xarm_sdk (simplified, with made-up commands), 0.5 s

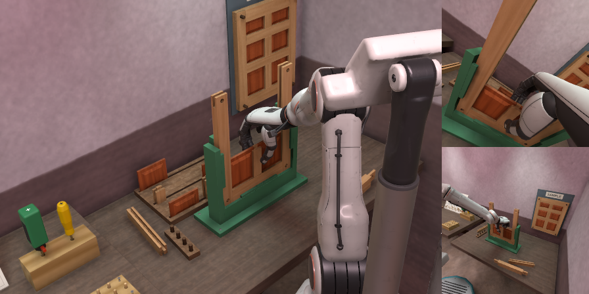R 519 -424 206, 22 -4 -98, 94 -28 22, 50, tips 21 31 177, 34 102 178, 9 102 178, -14 57 94, -31 55 85. Base. Camera -205 745 1133, 49 -67 -55, -83 -56 -5
arm.set_servo_cartesian([518.5, -424.3, 205.6, 167.4, -1.5, 73.8])
arm.set_gripper_position(315)
arm.move_thumb(21.2, 30.7, 176.8)
arm.move_index(33.6, 102.4, 178.3)
arm.move_middle(8.9, 102.5, 178.0)
arm.move_ring(-14.2, 57.0, 93.8)
arm.move_little(-30.6, 55.1, 84.6)
base.move(0.0, 0.0, 0.0)

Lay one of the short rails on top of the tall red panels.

arm.set_servo_cartesian([541.6, -412.8, 270.5, 171.9, -1.9, 84.8])
arm.set_gripper_position(316)
arm.move_thumb(21.7, 30.8, 176.2)
arm.move_index(33.6, 102.5, 178.3)
arm.move_middle(8.6, 102.6, 178.1)
arm.move_ring(-14.3, 57.1, 93.5)
arm.move_little(-29.7, 55.9, 83.8)
